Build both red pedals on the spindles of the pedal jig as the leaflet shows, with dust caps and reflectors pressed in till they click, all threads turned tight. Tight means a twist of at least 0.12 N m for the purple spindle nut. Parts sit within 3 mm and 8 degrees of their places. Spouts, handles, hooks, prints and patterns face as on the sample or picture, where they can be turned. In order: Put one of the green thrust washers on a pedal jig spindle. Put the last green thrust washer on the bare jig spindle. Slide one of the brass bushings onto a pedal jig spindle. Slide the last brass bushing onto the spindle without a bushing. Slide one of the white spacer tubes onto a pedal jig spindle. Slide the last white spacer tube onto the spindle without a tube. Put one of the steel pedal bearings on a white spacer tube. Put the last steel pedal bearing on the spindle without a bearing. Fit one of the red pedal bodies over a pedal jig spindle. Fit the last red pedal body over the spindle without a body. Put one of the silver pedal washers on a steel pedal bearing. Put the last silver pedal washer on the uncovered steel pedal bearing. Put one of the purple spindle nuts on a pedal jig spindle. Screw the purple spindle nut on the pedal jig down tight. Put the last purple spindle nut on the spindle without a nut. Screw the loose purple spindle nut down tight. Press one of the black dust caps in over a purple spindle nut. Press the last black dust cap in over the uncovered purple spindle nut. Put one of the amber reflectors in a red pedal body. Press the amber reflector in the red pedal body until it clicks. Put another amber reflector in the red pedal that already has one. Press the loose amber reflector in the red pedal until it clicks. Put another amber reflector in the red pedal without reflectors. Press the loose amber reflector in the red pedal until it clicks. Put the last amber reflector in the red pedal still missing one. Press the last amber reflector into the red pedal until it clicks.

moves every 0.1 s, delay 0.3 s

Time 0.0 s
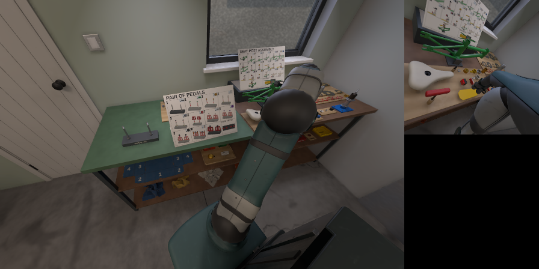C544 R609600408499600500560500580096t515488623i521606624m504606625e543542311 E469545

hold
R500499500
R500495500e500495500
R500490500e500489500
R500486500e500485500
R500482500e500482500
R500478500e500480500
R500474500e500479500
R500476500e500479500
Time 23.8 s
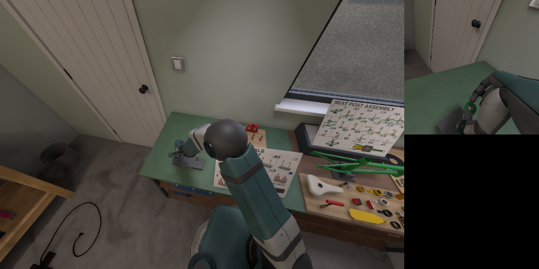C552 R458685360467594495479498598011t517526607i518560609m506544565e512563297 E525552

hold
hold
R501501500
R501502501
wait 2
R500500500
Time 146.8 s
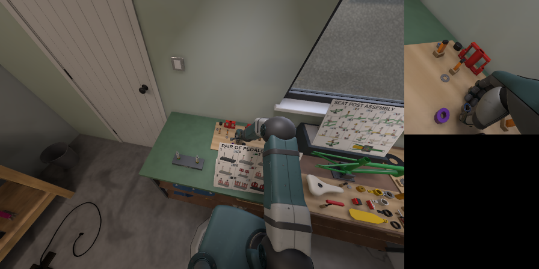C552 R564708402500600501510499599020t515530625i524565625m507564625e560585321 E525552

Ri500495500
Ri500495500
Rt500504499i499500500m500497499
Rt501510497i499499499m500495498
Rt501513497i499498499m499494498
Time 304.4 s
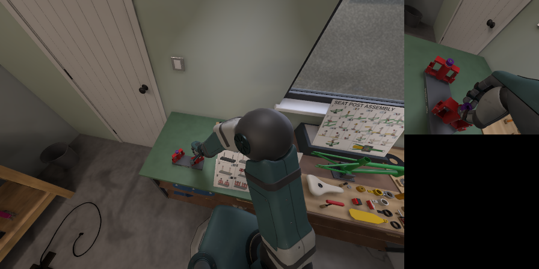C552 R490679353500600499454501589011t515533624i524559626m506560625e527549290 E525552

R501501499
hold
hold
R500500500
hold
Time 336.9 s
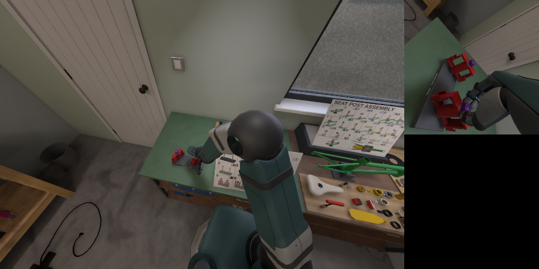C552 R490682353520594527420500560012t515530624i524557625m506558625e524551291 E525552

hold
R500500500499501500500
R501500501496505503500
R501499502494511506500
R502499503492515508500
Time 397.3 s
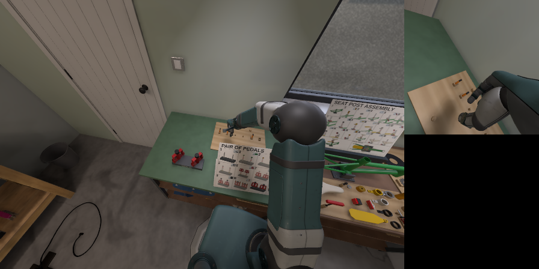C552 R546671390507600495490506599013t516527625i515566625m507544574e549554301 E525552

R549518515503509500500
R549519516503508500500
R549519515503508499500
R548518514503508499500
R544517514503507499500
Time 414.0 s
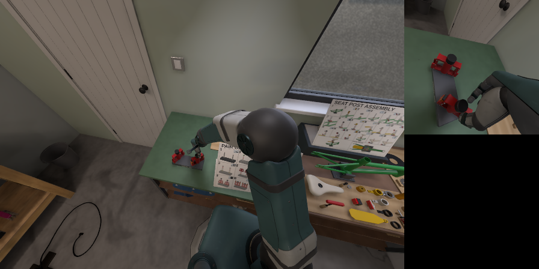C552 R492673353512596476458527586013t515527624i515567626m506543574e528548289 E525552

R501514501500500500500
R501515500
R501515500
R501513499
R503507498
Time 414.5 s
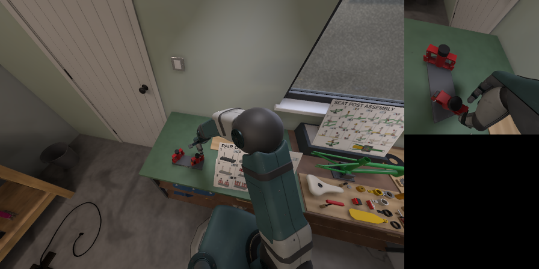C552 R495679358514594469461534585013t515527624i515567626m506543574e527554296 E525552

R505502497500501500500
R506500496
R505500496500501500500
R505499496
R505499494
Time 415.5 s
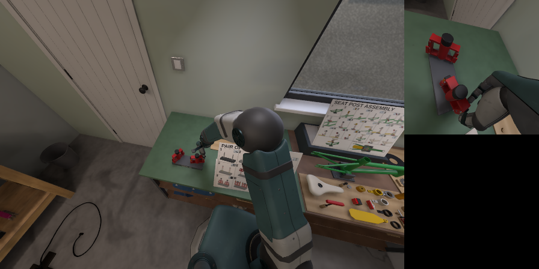C552 R499683354514594469462534586013t515527624i515567626m506543574e528555297 E525552

R501500499
hold
hold
hold
hold
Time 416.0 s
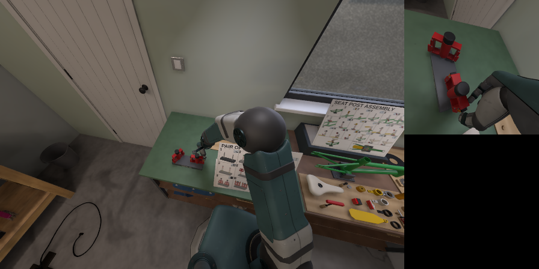C552 R500683352514594469462534586013t515527624i515567626m506543574e528554296 E525552

R500500499
hold
R501500499
R501500499
hold
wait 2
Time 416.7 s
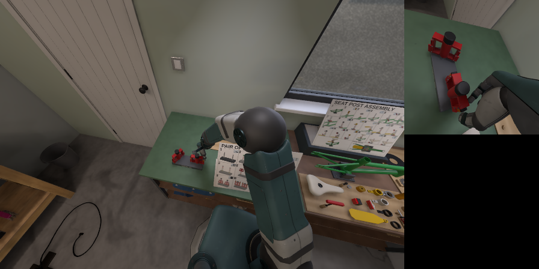C552 R500683352514594469462534586013t515527624i515567626m506543574e528554296 E525552

hold
R500489500
R499479500
R496476501500499500500
R491478503500497500500
R482487507501493499500
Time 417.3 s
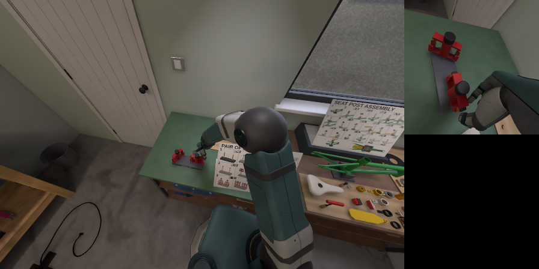C552 R500682352514594469462534586013t515527624i515567626m506543574e529553295 E525552

R474496509501490499500
R471500509500489498500
R471500509501490498500
R472500509501490499500
R471500509501490499500
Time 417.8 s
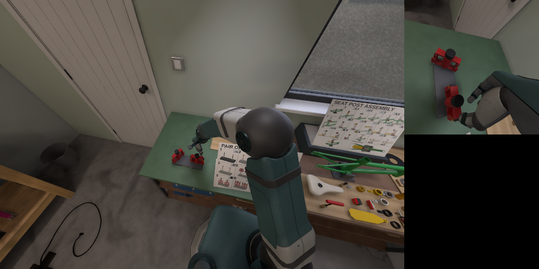C552 R493673355518594471455534583013t515527624i515567626m506543574e527551292 E525552

R471501509501490499500
R472500509502491499500
R472500509502491499500
R472500509501491499500
R474501508501492499500
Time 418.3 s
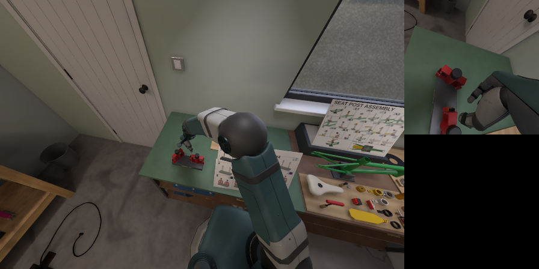C552 R478673360526594476441535572013t515527624i515567626m506543574e519557296 E525552

R478503507501493499500
R486508504501495500500
R494513502
R499515501
R501514500
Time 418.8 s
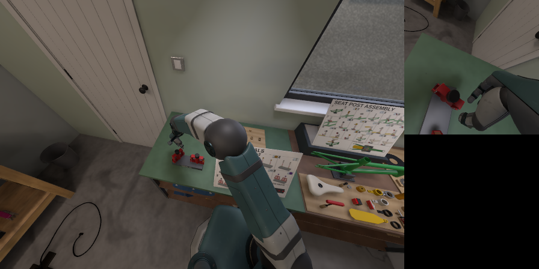C552 R464674365531593483430535563013t515527624i515567626m506543574e512565299 E525552

R501514499
R501513499
R503508499
R506503499500501500500
R507499498
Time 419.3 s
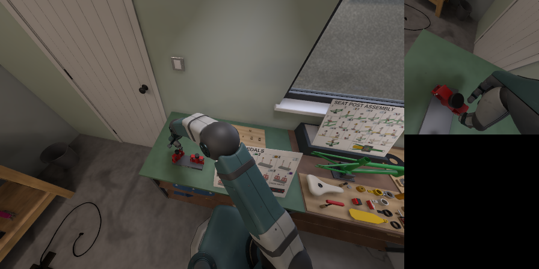C552 R462681365532594484429534562013t515527624i515567626m506543574e510570301 E525552

R508499497
R507500496500501500500
R506500496
R506500496
R505499497
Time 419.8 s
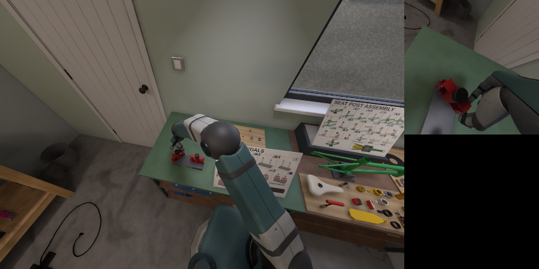C552 R465683365531594484430534562013t515527624i515567626m506543574e511569301 E525552

R503500498
hold
hold
hold
hold
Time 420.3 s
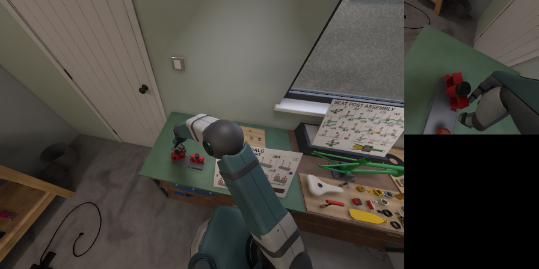C552 R468683363531594484430534563013t515527624i515567626m506543574e512567300 E525552

R500490500
R501480501500501500500
R508479505501503501500
R517485510501507502500
R528495518502512503500
R537504524503515504500
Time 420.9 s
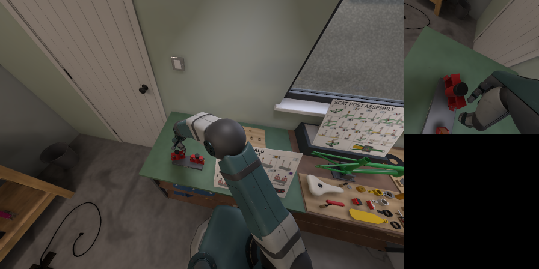C552 R468679363531594483431534563013t515527624i515567626m506543574e513565299 E525552

R542507527504516505500
R544508527504517505500
R544508527504517505500
R544508527504517505500
R545509528505517505500
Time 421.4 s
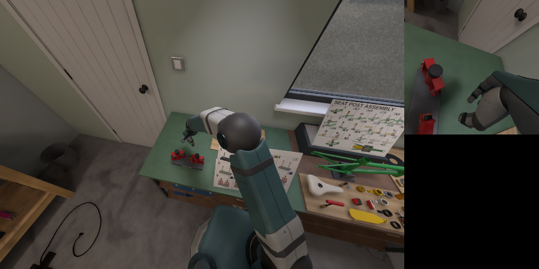C552 R483678373521596482445527579013t515527624i515567626m506543574e522562302 E525552

R546509528505516505500
R546508528505516505500
R547508528506517505500
R547508528506516505500
R548509528506516505500
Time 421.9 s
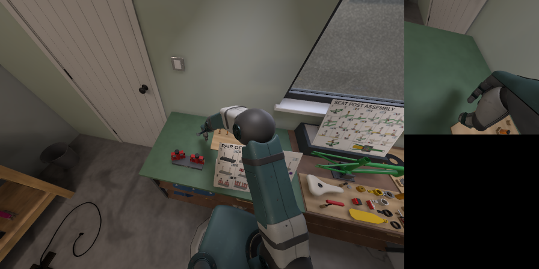C552 R506682389505599485472516595013t515527624i515567626m506543574e533565309 E525552

R547509528506516505500
R547509528506515505500
R545508527506514505500
R543508526506513505500
R534506520505510504500
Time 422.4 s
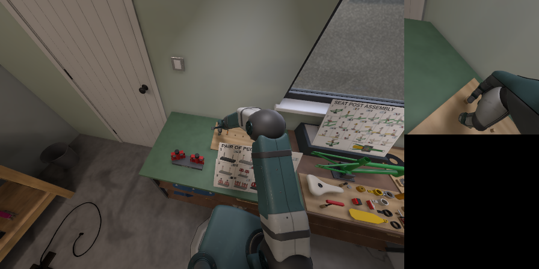C552 R530687405492600496502504600013t515527624i515567626m506543574e544572315 E525552

R524504513504507502500
R513502506
R505500502501501500500
R501500500
hold
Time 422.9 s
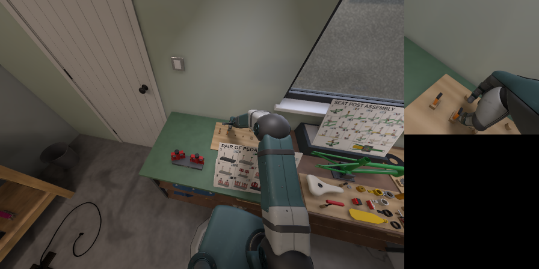C552 R549691418484598507523497597013t515527624i515567626m506543574e553581320 E525552

hold
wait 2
R497507501
R494514502500499500500
R494515502
R497512500
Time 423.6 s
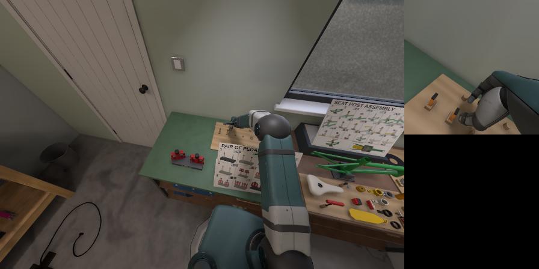C552 R550691418484598508524496597013t515527624i515567626m506543574e553581320 E525552

R499511499
R500509500
hold
R500502500
R500500500
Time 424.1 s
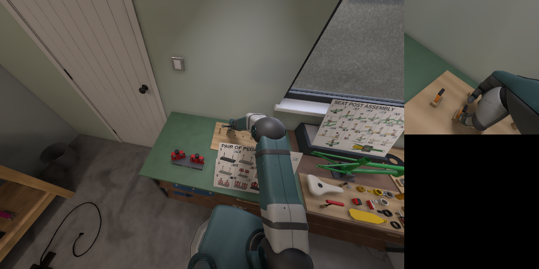C552 R548698419484598508523496597013t515527624i515567626m506543574e553587323 E525552

hold
Rt500505500i500494500
hold
Rt500505500i500494500
Rt500505500i501494500
Rt500504500i501494500
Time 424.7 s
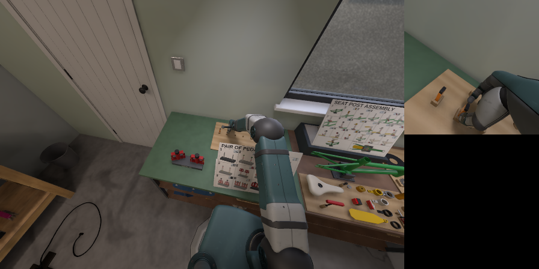C552 R548700419484598508523496597012t515528624i515566626m506543574e553588323 E525552

Rt500504500i501494500
Rt500503499i500496498
Rt501507498i501492497m500500497
Rt501511496i502490495
Rm500500497
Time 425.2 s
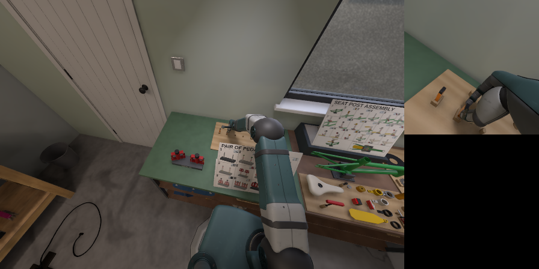C552 R548699419484598508523496597003t515533625i516559627m506543574e553588323 E525552

Rt501512496i502489496m500500497
Ri501489497m500500497
Rt501511497m500500497
R500498500
R500491500m500500497
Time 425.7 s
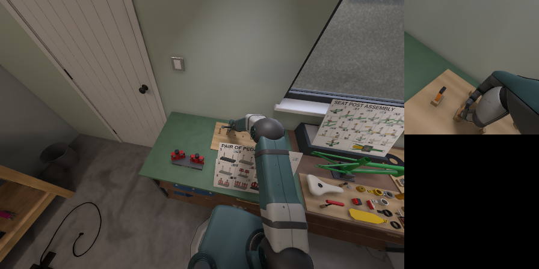C552 R548700419484598508523496597002t515534624i517558625m506544571e553588323 E525552

R500483499
R498478498
R493478496499499500500m500500497
R482482489498497500500
R471486481498496501500
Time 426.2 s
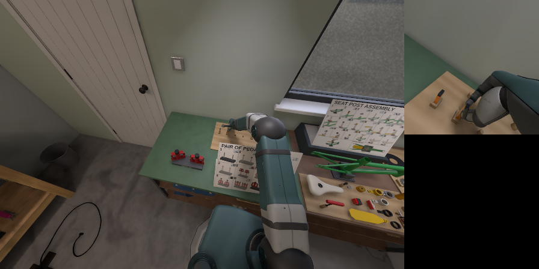C552 R548696419484598508523496597002t515534624i516558626m506544567e553585322 E525552

R463488476498495501500m500501498
R459488473498495501500
R457488472498494501500
R456489472497494501500
R456489472497494501500
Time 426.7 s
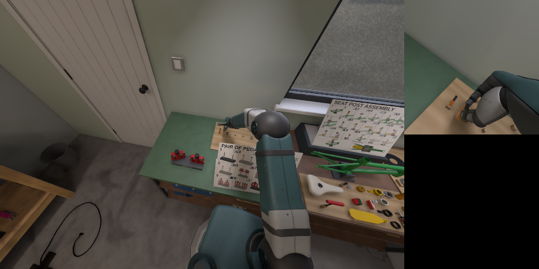C552 R537686411483598505517498598002t515534624i516558626m506544564e548574317 E525552

R456489472497493501500
R456490471497493501500
R457490471498493501500
R457490470498493501500
R456491470498493501500
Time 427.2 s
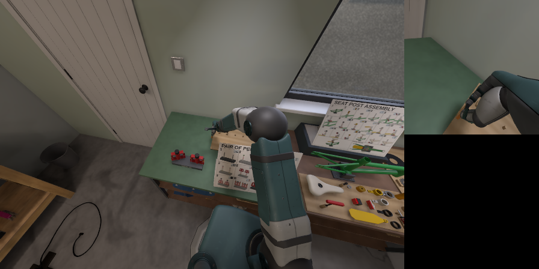C552 R514680395481598498505503600003t515534624i516558626m506545563e538563308 E525552

R456491470498492501500
R456491470498492501500
R458492469498492501500
R460492471498493501500
R468493477498494501500
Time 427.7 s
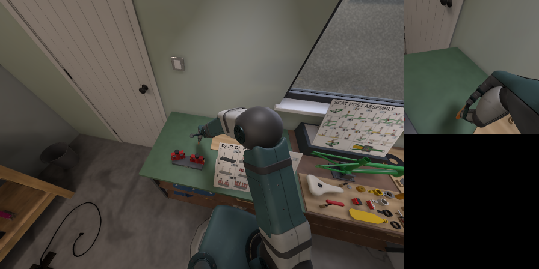C552 R491675379480598493491506599003t515534624i516558626m506545563e529556300 E525552

R477495485499496500500
R488498492
R495499497500499500500
hold
hold
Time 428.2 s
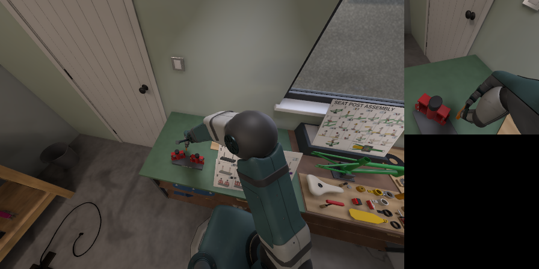C552 R473671365480597487480509598003t515534624i516558626m506545563e523553293 E525552

hold
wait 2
R500508501496504501500
R500517502492509502500
R500521503491510502500
R499519503493509501500
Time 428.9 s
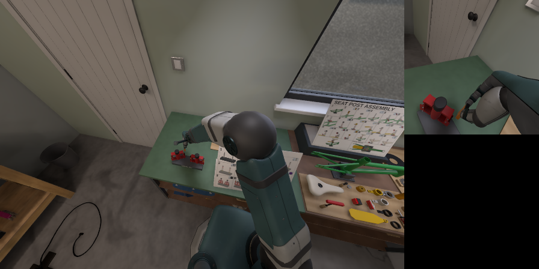C552 R472671364481597487479509597003t515534624i516558626m506545563e522553292 E525552

R500515502495505501500
R500512501498502500500
R499509501500499499500
R497506502501496498500
R497503502503494498500
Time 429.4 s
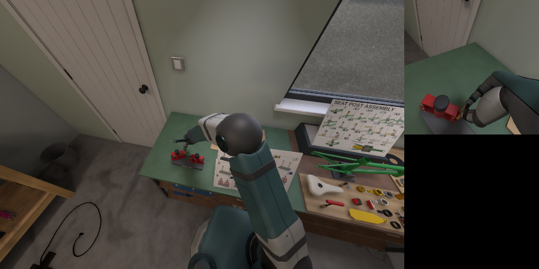C552 R471680365476594478493521597003t515534624i516558626m506545563e519560298 E525552

R497500501505492498500
R498499498509491500500
R499499495512492502500
R501500493512495504500
R502501493511497505500
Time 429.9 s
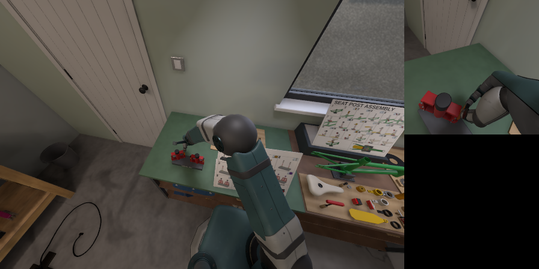C552 R470683366480596479485518597003t515534624i516558626m506545563e518562299 E525552

R502501495507499503500
hold
R500502499
R499503499500500500500
R499502500
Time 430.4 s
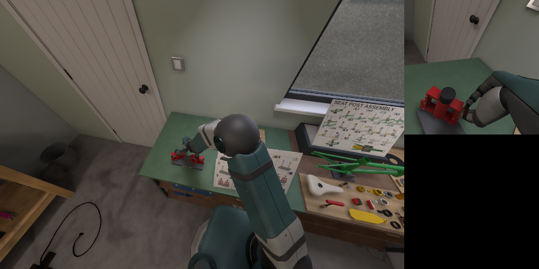C552 R470683364476597496476498597003t515534624i516558626m506545563e518560298 E525552

R500501500
hold
hold
R500503500t502511497
R500507500
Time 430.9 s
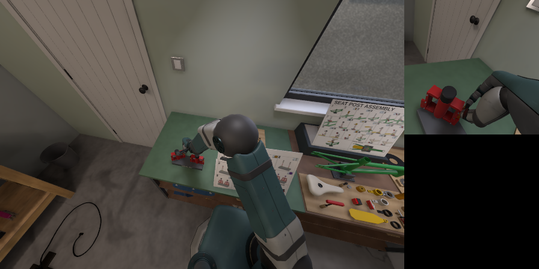C552 R470684364476597496476498597003t515534624i516558626m506545563e518561298 E525552

R500508500500499500500
R500507499501499499500
R500504500
R500502500500500500500
hold
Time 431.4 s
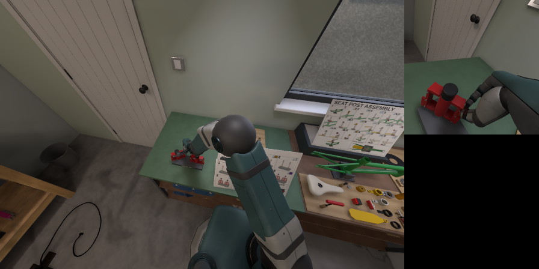C552 R470687364476597496476498597003t516534624i516558626m506545563e517562299 E525552

hold
Rt501509497i501491497
Rt500503499i500497499
Rt500499500i500501500
Rt500497500i500503500
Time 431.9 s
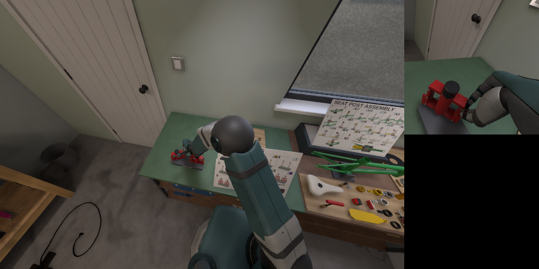C552 R470688364476597497475497597003t516534624i516558626m506545563e517563300 E525552

Rt500495500i499505500
Rt500493500i499509500m500500502
Rt500496500i500507500m500499507
Ri500503500m500499505
Rm500499508
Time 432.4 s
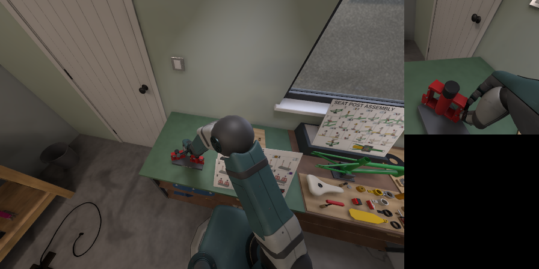C552 R470688364476597497475497597009t516530624i515562626m506545563e517563300 E525552

hold
Rt500501500m500500505
hold
Rm500500502
hold
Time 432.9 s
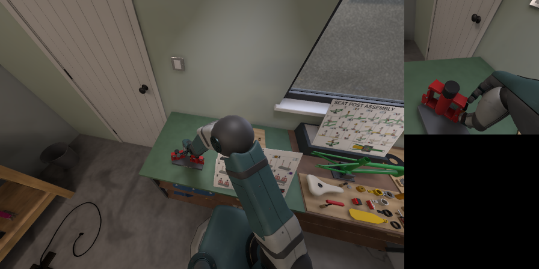C552 R470688364476597497475497597013t516527624i515567626m506543572e517563300 E525552

hold
R500491500
R500483500
R501480499500499499500
R501481497500497497500
R501487494500492493500
R502494491500487489500
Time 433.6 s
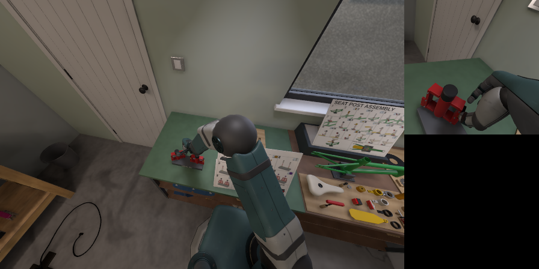C552 R470684364476597497475497597012t516527624i515566626m506543574e518561298 E525552

R502498491500487489500
R501499493500489492500
R500500496500494495500
hold
hold
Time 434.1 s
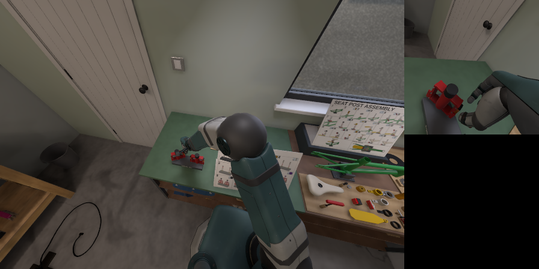C552 R471679360491599494460501591012t516528624i515566626m506543574e519556294 E525552

hold
hold
R501505500
R501511499
R500513500500500500500
R500512500
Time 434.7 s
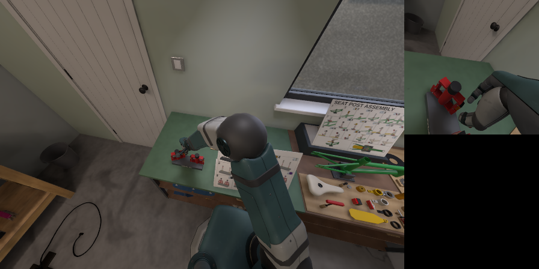C552 R472679359495600494455503589012t516528624i515566626m506543574e519555293 E525552

R500510500
R500508500
R500510499i500501500
R500512499
R501515498i499504501
